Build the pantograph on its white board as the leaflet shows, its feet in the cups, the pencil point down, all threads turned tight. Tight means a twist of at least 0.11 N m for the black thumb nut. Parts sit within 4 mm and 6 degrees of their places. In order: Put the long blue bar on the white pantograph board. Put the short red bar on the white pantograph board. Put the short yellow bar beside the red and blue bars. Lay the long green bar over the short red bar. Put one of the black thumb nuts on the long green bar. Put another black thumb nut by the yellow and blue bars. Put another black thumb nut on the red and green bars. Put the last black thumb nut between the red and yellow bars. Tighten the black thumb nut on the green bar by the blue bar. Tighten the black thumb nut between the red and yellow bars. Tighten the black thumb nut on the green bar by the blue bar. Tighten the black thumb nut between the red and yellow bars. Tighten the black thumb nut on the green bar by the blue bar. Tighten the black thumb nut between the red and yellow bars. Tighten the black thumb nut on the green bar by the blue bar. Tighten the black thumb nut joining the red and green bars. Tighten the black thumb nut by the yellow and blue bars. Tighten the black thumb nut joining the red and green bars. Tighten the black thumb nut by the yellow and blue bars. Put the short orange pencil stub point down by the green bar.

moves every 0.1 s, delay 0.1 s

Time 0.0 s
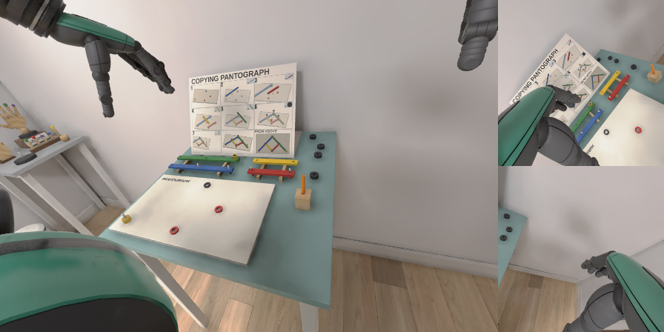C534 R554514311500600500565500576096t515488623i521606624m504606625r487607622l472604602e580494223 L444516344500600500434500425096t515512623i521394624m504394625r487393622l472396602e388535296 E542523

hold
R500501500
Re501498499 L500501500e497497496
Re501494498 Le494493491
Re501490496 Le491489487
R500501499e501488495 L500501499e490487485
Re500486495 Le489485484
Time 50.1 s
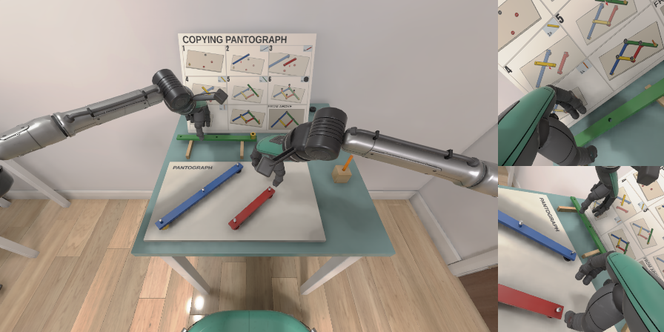C550 R513599334502600499449501586050t515514624i524579625m506580625r490541566l479539560e602553276 L460604377500600500497500400050t514486625i523420626m506421626r490460566l479461559e404547287 E500540

R531500556500521500500
R531499556501521500500
R531499555501521500500
R529499553501520500500
R527502549501518500500e482496515
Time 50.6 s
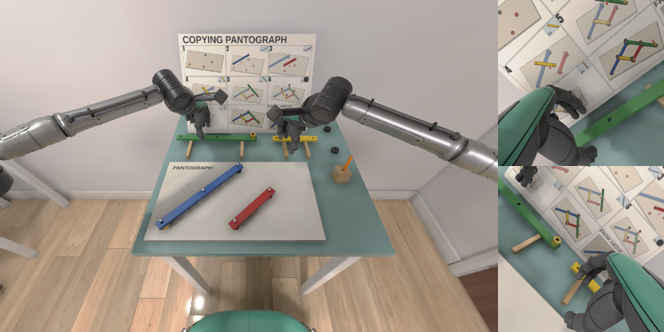C550 R529599362501600498483502599050t515514624i524579625m506580625r490541566l479539560e595553282 L460604377500600500497500400050t514486625i523420626m506421626r490460566l479461559e404547287 E500540

R519509535501513500500
R511514520501508499500
R504513507
hold
hold
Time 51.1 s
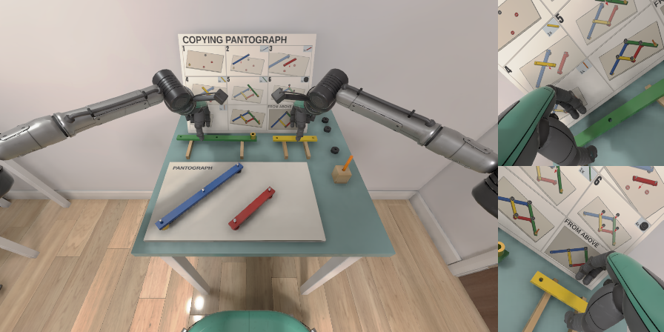C550 R536604375501600498500502600050t515514624i524579625m506580625r490541566l479539560e591553285 L460604377500600500497500400050t514486625i523420626m506421626r490460566l479461559e404547287 E500540

hold
hold
R500505500t500503500i500497500m500497500
R500510500t500505500i500495500m500495500
R500513500t500505500i500495500m500495500
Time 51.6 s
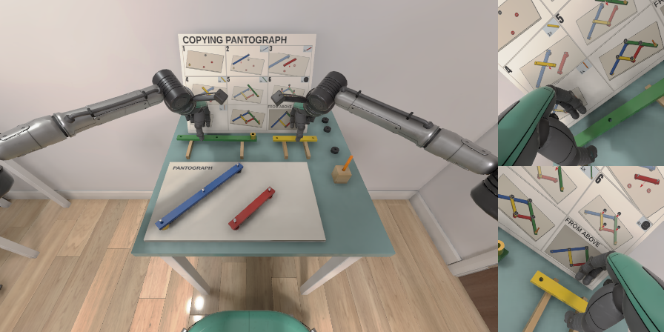C550 R536606375501600499500501600045t515516624i524577625m506577625r490541566l479539560e590554285 L460604377500600500497500400050t514486625i523420626m506421626r490460566l479461559e404547287 E500540

R500513501501500501500t500504500i500495500m500495500
R500513500t500504500i500495500m500495500
R500511500t500504500i500495500m500495500
R500506500t500504500i500495500m500495500
Rt499504500i500495500m500495500
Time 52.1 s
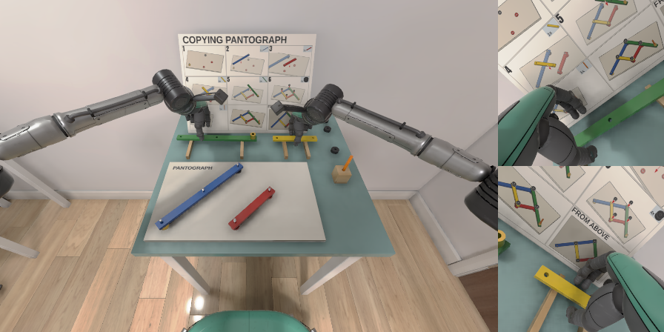C550 R536612375500600500500500600033t516522624i524570625m506570625r490541566l479539560e590556284 L460604377500600500497500400050t514486625i523420626m506421626r490460566l479461559e404547287 E500540

Rt499504500i500495500m500495500
Rt500504500i500495500m500495500
Rt500505500i500495500m500495500
Rt500505500i500495500m500495500
Rt500505500i500495500m500495500
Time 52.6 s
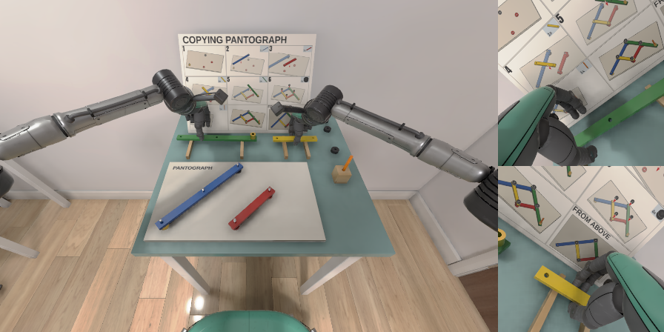C550 R536612375500600500500500600018t515528625i524562626m506562626r490541566l479539560e590557284 L460604377500600500497500400050t514486625i523420626m506421626r490460566l479461559e404547287 E500540

Rt500500499i500499500m500494500
Rt501508498i499497499m500497498
Rt502517495i498493497m500494496r500500497l500500498
Rt502524492i498490496m499492495l501500497
Rt502522493r500500497
